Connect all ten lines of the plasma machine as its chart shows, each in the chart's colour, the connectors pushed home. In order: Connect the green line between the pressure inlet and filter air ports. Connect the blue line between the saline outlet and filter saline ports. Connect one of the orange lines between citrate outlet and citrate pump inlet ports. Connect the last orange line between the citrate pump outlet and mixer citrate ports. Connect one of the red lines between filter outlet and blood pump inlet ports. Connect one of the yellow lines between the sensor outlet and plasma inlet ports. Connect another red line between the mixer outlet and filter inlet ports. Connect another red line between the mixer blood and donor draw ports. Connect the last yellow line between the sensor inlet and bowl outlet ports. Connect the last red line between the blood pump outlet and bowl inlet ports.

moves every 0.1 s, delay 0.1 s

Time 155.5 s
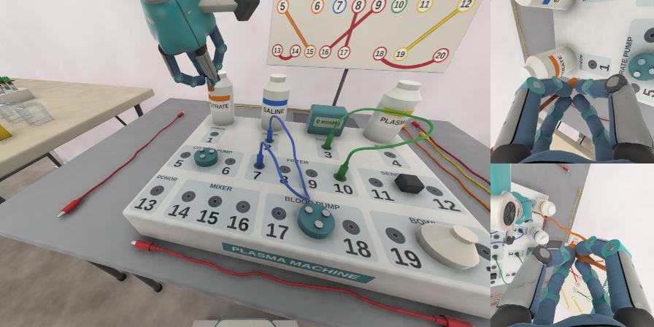C540 R482437315489579561560457567005t500495622i515500620m500514620r495500624e560401268 L484518331514582555558539428006t500511617i507500616m500492616r492500616e407453294 E500541

L501501502
hold
Li503500501
Lt500501500m500499500r499500500
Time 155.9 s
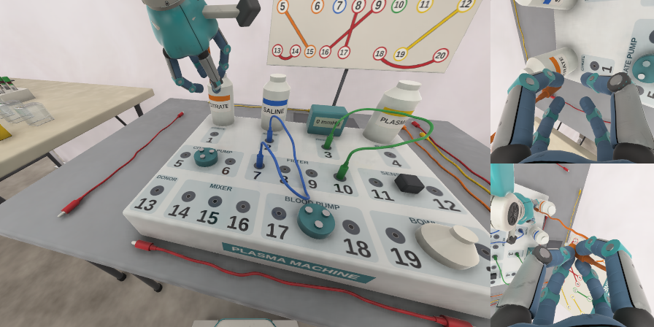C540 R482437315489579561560457567005t500495622i515500620m500514620r495500624e560401268 L484519332514582555558539428032t500522623i522500623m500477623r477500623e408454294 E500541

hold
hold
hold
hold
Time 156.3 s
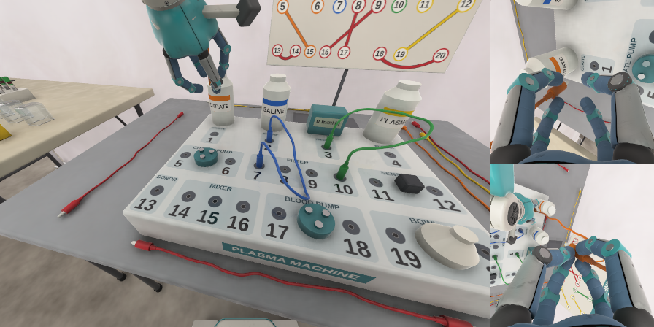C540 R482437315489579561560457567005t500495622i515500620m500514620r495500624e560401268 L484519332514582555558539428033t500523623i523500623m500477623r477500623e408454294 E500541

hold
hold
hold
hold
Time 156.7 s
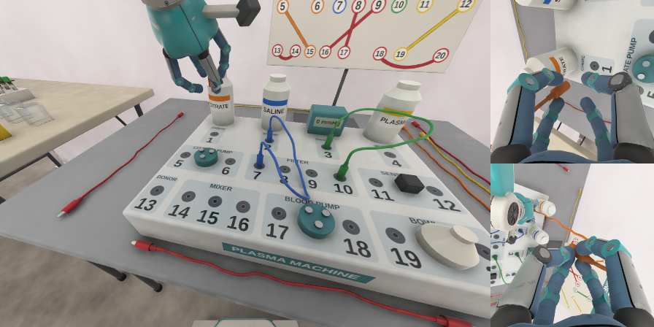C540 R482437315489579561560457567005t500495622i515500620m500514620r495500624e560401268 L484519332514582555558539428033t500523623i523500623m500477623r477500623e408454294 E500541

hold
hold
hold
hold
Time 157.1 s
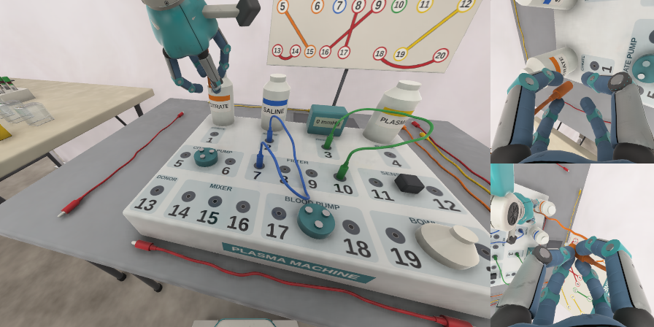C540 R482437315489579561560457567005t500495622i515500620m500514620r495500624e560401268 L484519332514582555558539428033t500523623i523500623m500477623r477500623e408454294 E500541

hold
hold
hold
hold
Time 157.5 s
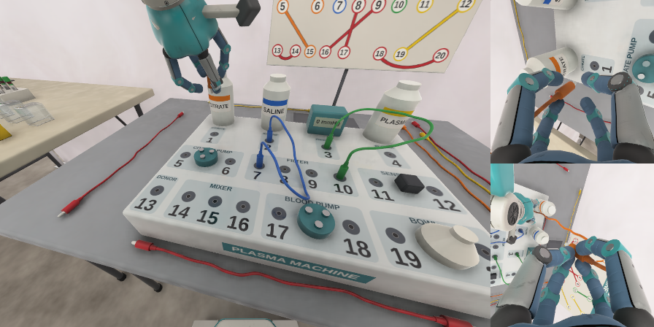C540 R482437315489579561560457567005t500495622i515500620m500514620r495500624e560401268 L484519332514582555558539428033t500523623i523500623m500477623r477500623e408454294 E500541

hold
hold
hold
hold
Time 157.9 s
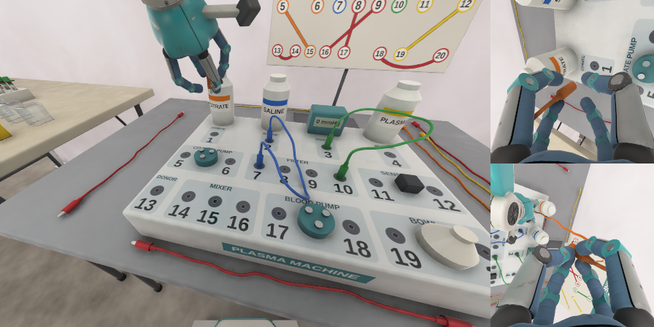C540 R482437315489579561560457567005t500495622i515500620m500514620r495500624e560401268 L484519332514582555558539428033t500523623i523500623m500477623r477500623e408454294 E500541

hold
hold
L499498501t500496499i495500498m500506498r506500498
L499498502t500483492i476500488m500524488r524500488
L499499502t500494498i491500497m500509497r509500497
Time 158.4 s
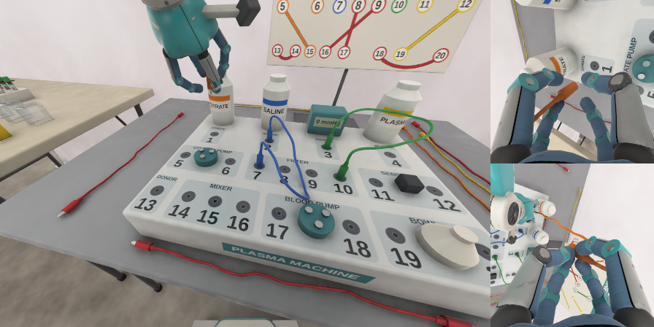C540 R482437315489579561560457567005t500495622i515500620m500514620r495500624e560401268 L484519333514582555558539428032t500523623i522500623m500478623r478500623e408454294 E500541

L499499502t500484491i477500486m500523486r523500486
Lt500507504i510500505m500489505r490500505
Lt500509505i512500506m500487507r488500506
Lt500502502i501500502m500498503r499500502
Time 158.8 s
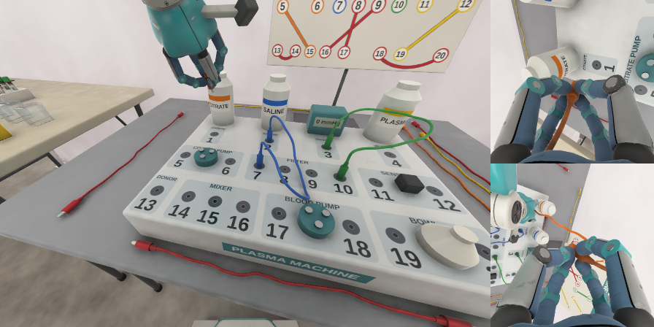C540 R482437315489579561560457567005t500495622i515500620m500514620r495500624e560401268 L484519334514582555558539428010t500513620i511500619m500490618r489500619e408454294 E500541

Lt500481488i473500482m500527482r527500482
Lt500466473i456500458m500544457r544500458
Lt500502502i504500502m500496502r496500502
Lt500488494i485500492m500511495r515500492
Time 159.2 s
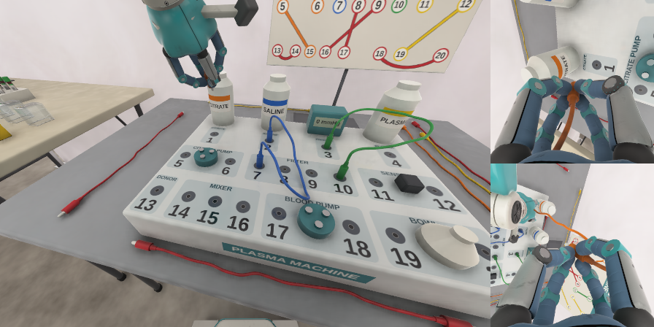C540 R482437315489579561560457567005t500495622i515500620m500514620r495500624e560401268 L484519334514582555558539428006t500513620i509500619m500493617r490500619e408454294 E500541

Lt500475481i469500473m500527477r531500473
Lt500468469i461500455m500537458r539500455
Lt500468470i463500457m500535460r538500457
Lm500534462
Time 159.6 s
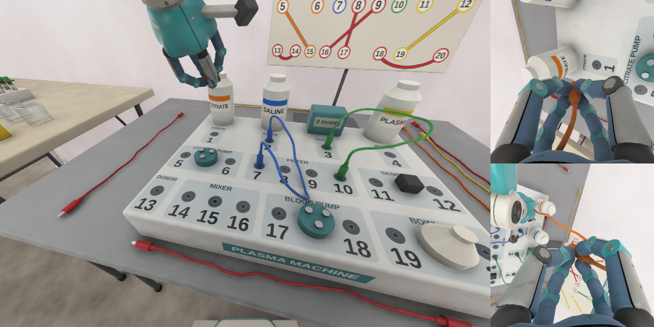C540 R482437315489579561560457567005t500495622i515500620m500514620r495500624e560401268 L484519334514582555558539428006t500513621i509500619m500494618r491500619e408454294 E500541

Li463500458
Lm500534463
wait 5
R507509497 L499505502497500501500t500472476i466501466m500530471r534501465
R514520495e516498501 L498513506493500501500t500476481i470502474m500525479r530502473
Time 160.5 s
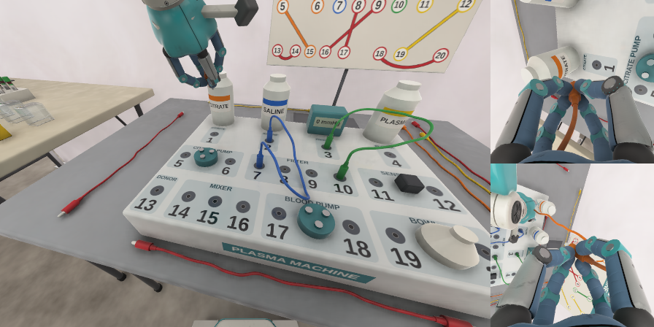C540 R482437315489579561560457567005t500495622i515500620m500514620r495500624e560401268 L484519334514582555558539428006t500513620i509500619m500494618r491500619e408454294 E500541

R521530493 L497521510488500502500t500478484i473502478m500522483r528502477
R525537491 L497526512485500503500t500480486i476502481m500520486r525502480
R527541490 L497529512484500503500t500481487i477503483m500518488r524503482
R527541490 L497529512485500503500t500482488i479503484m500516489r522503484
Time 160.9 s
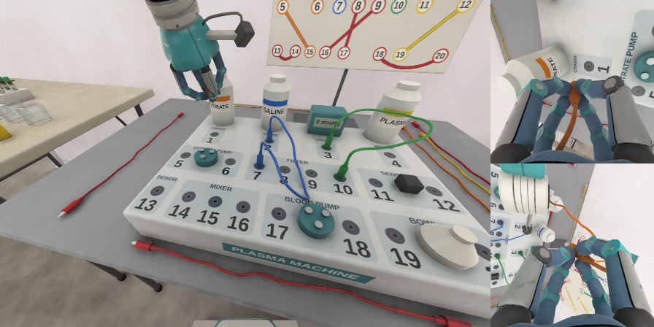C540 R491450313489578561560456567005t500495622i515500620m500514620r495500624e569401269 L482528338511591541557528422007t500513621i509500619m500494618r491500619e410458295 E500541

R527540490 L497525510489500502500i479503485m500516490r521503485
R526539491e517506504 L497519506493500501500t500483489i480503486m500515491r521503486
R522533491e513505503 L498512502i480504486m500514491r520504486
R516524493e509505503 L500506500i481504487r520504486
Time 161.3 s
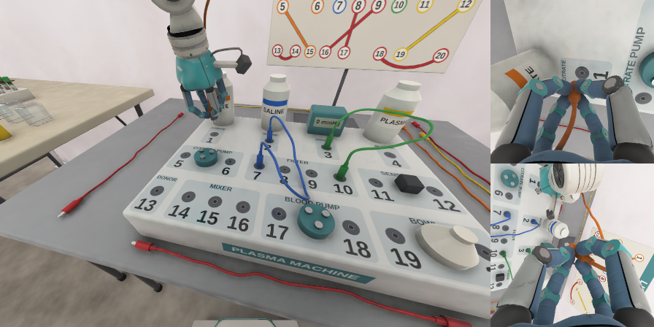C540 R503468309489578561560456567005t500495622i515500620m500514620r495500624e578403271 L481540342508597524556515419007t500513621i509500620m500493619r490500620e415466297 E500541

R508512496 L500502499i481504487r520504486
R502503498499500499500 L500500499i481504487m500514491r520504486
Li481504487m500513491r519504486
Li481504487m500513492r519504486
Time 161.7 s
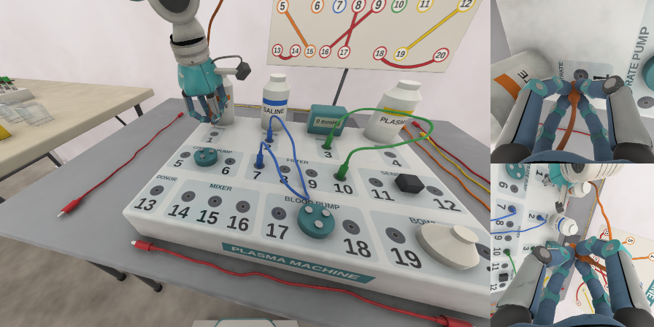C540 R507475307489579561560457567005t500495622i515500620m500514620r495500624e581405272 L481542342508597524556515418007t500513621i509500620m500493619r490500620e416467297 E500541

R500498499 L500499499499500501500i481504487r519504486
L500500500497500501500i481504487r519504487
L500501501494500502500i481504487m500512492r519504487
L500503500491500503500i482505487r519504487
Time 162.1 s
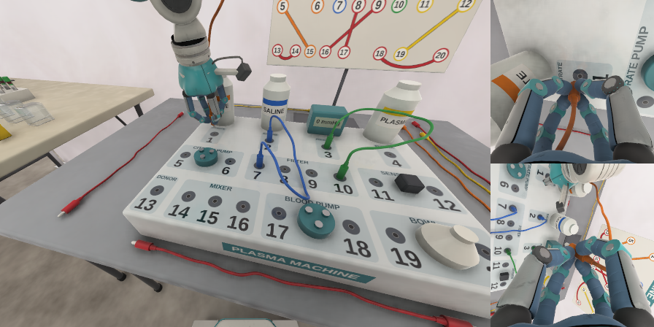C540 R507475307489579560560457568005t500495622i515500620m500514620r495500624e581405272 L481542342507597522556514418007t500513621i509500620m500493619r490500620e417467297 E500541

L501504500490500503500i482505487m500512493r519505487
L500504501491500503500i481505487r519505487
L500504500493500502500i481505487r519505487
L500505499i481505487r519505487
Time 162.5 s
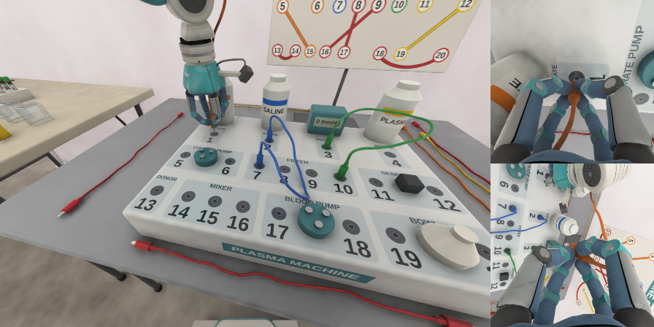C540 R507475307489579560560457568005t500495622i515500620m500514620r495500624e581405272 L481545342503600508555505417007t500513621i510500620m500493619r490500620e422470298 E500541

L500506499i481505487r519505487
L500506499t500482488i481505487r519505487
R500498499501500500500 L500505500i481505487m500511493r519505487
Li481505487r519505487
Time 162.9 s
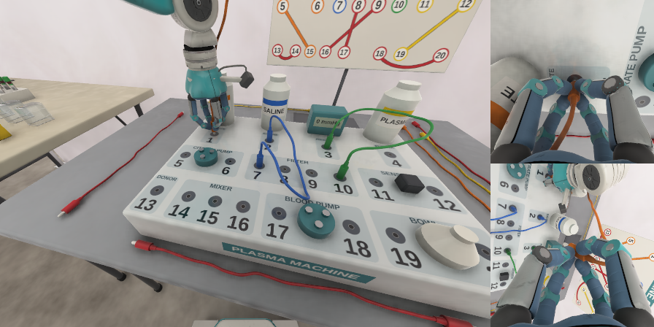C540 R507475307489579560560457568005t500495622i515500621m500514620r495500624e581405273 L481547342502600505555503417007t500513620i510500620m500493619r490500620e424472298 E500541

Lt500483489i481505487r519505487
L499501499i481505487r519505487
Li481505487m500511494r519505487
Lt500479485i476505482m500516490r524505482
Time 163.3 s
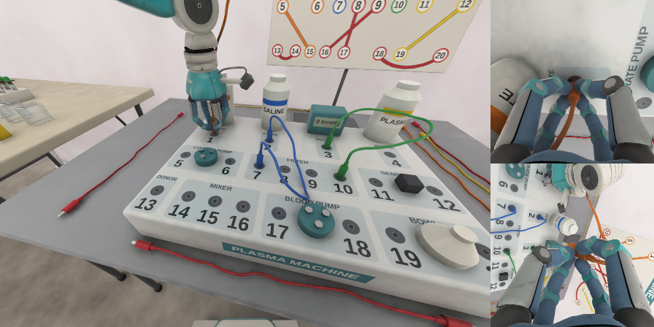C540 R507475308489579561560456567005t500495622i515500621m500514620r495500624e580405273 L481548342502600505555503417007t500513620i510500620m500493619r490500620e424473298 E500541

Lt500470472i465503464m500530473r535503464
Lt500467468i463503457m500533466r537503457
L500503500t500467468i463503457r538503457
L500505500i463503457m500533467r538503456
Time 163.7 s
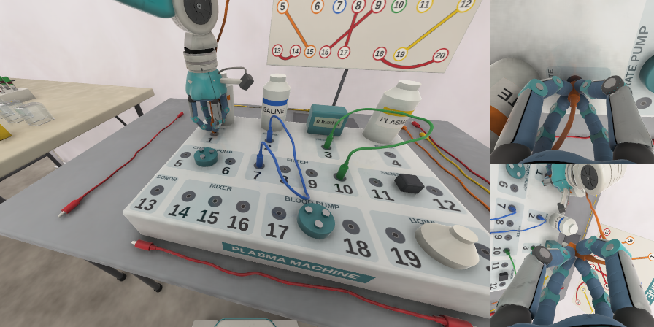C540 R507475308489579561560456567005t500495622i515500621m500514620r495500624e580405272 L481548342502600505555503417006t500513620i509500619m500493619r491500619e424473298 E500541

L501509500t500469470i463503458m500532468r538503457
L501512500i463503458r538503457
L501511500i463503458r538503456
L501511500t500470473m500535458r538500457
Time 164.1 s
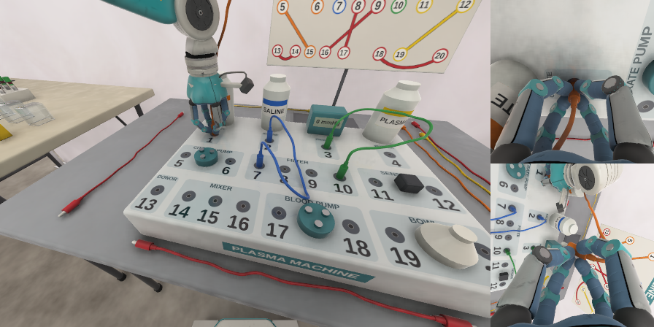C540 R507475308489579561560456567005t500495622i516500621m500513620r495500624e581405273 L481550342502600505555503417006t500512620i509500619m500493618r490500619e425474298 E500541

L501510500
L501508500499500500500
L502505500
L502502500
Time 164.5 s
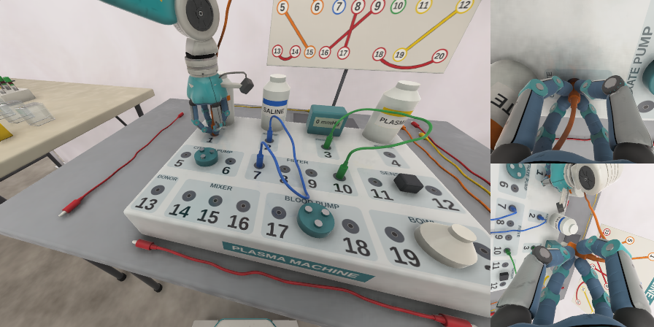C540 R507475308489579561560456567005t500495622i516500621m500513620r495500624e581405273 L481550343502600505555503417006t500513620i509500619m500494618r490500619e425474299 E500541

hold
L501501500
hold
hold
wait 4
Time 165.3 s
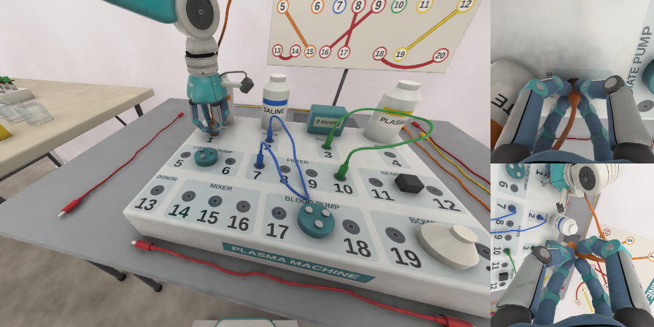C540 R507474308489579561560456567005t500495622i516500621m500513620r495500624e581405273 L481550342502600504555502417006t500513620i509500619m500494618r491500619e425474298 E500541

hold
hold
hold
hold
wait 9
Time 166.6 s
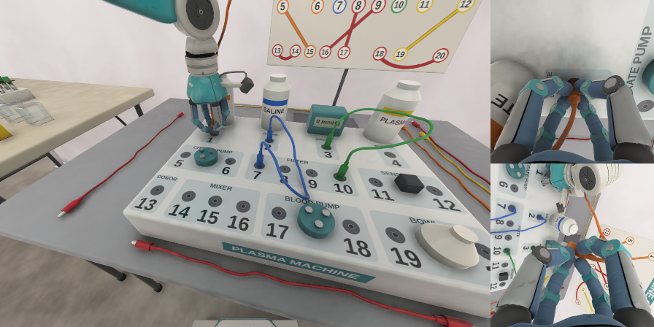C540 R507474308489579561560456567005t500495622i516500621m500513620r495500624e581405273 L481550342502600504555502417006t500513620i509500619m500494618r491500619e425474298 E500541

hold
hold
hold
hold
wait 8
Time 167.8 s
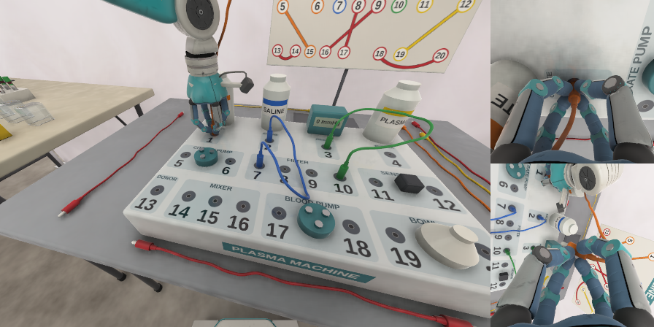C540 R507474308489579561560456567005t500495622i516500621m500513620r495500624e581405273 L481550342502600504555503417006t500513620i509500619m500494618r491500619e425474298 E500541

hold
hold
hold
hold
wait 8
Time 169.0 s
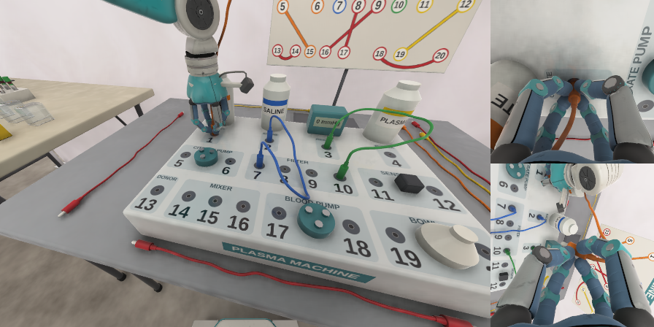C540 R507474308489579561560456567005t500495622i516500621m500513620r495500624e581405273 L481550342502600504555503417006t500513620i509500619m500494618r491500619e425474298 E500541

hold
hold
hold
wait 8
Lt500474480i467500468m500531469r534500467
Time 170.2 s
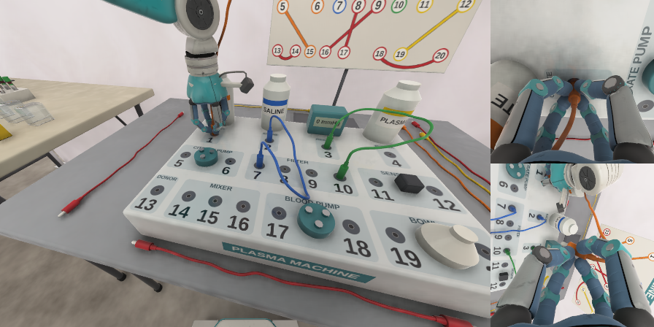C540 R507474308489579561560456567005t500495622i516500621m500513620r495500624e581405273 L481550342502600504555503417006t500513620i509500619m500494618r491500619e425474298 E500541

Lt500489493i485500490m500514490r516500490
Lt500501500i500500501m500500501r500500501
Lt500502500i502500500m500498500r498500500
Lt500502500i502500500m500498500r498500500
hold
L501500499i501500500
